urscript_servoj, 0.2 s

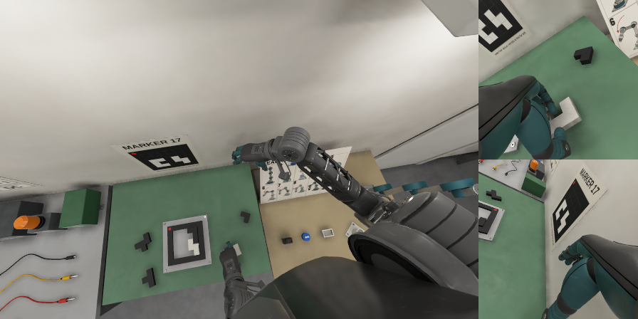R joints -15 28 -4 139 37 -81 -13, 362 -188 227, 0 0 -100, 76 65 0, 96, tips 15 -12 123, 21 106 124, 4 106 125, -13 107 122. L joints -51 15 -38 117 -52 -41 51, 130 52 10, 0 0 -100, -98 19 0, 14, tips 17 -27 106, 17 -68 108, 6 -43 74, -10 -40 66. Torso joints 552. Base. Head -34 69. Camera 206 -32 840, 30 -20 -93, -56 -83 0
servoj([-0.2700, 0.4817, -0.0724, 2.4239, 0.6516, -1.4091, -0.2253]) # right
rq_move(0) # right
set_thumb([0.015, -0.012, 0.123]) # right
set_index([0.021, 0.106, 0.124]) # right
set_middle([0.004, 0.106, 0.125]) # right
set_ring([-0.013, 0.107, 0.122]) # right
servoj([-0.8938, 0.2616, -0.6567, 2.0499, -0.9040, -0.7091, 0.8880]) # left
rq_move(218) # left
set_thumb([0.017, -0.027, 0.106]) # left
set_index([0.017, -0.068, 0.108]) # left
set_middle([0.006, -0.043, 0.074]) # left
set_ring([-0.010, -0.040, 0.066]) # left
set_torso([0.552])
set_base([0.000, 0.000, 0.0000])
set_head([-0.6003, 1.2007])

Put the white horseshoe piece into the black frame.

servoj([-0.8825, 0.2560, -0.6515, 2.0263, -0.9051, -0.6972, 0.8963]) # left
set_thumb([0.017, -0.026, 0.106]) # left
